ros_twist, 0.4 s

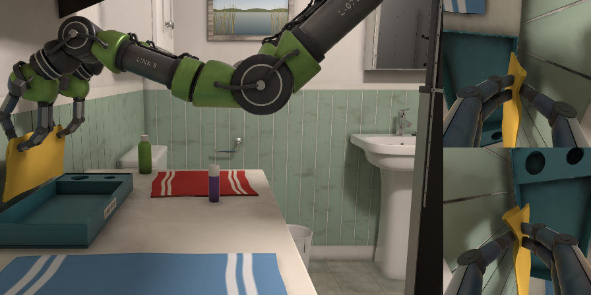R 813 -81 188, 31 -1 -95, -95 0 -31, 2, tips 0 -9 145, 12 10 145, -12 10 146. L 813 109 191, 31 0 -95, 95 0 31, 2, tips 0 9 145, 12 -10 146, -12 -11 146. Base. Camera 416 910 318, 1 -99 -17, -100 -1 0

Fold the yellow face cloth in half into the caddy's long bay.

right_twist: {linear: {x: -0.001, y: 0.001, z: 0.001}, angular: {x: 0.00, y: 0.00, z: 0.00}}
right_gripper: {position: 0.000}
right_thumb: {thumb_x: 0.000, thumb_y: -0.001, thumb_z: 0.003}
right_index: {index_x: 0.000, index_y: 0.003, index_z: 0.002}
right_middle: {middle_x: 0.000, middle_y: 0.002, middle_z: 0.001}
left_twist: {linear: {x: 0.000, y: 0.002, z: 0.001}, angular: {x: 0.00, y: 0.00, z: 0.00}}
left_gripper: {position: 0.000}
left_thumb: {thumb_x: 0.000, thumb_y: 0.003, thumb_z: 0.003}
left_index: {index_x: 0.000, index_y: -0.002, index_z: 0.002}
left_middle: {middle_x: 0.000, middle_y: -0.004, middle_z: 0.003}
cmd_vel: {linear: {x: 0.000, y: 0.000}, angular: {z: 0.000}}
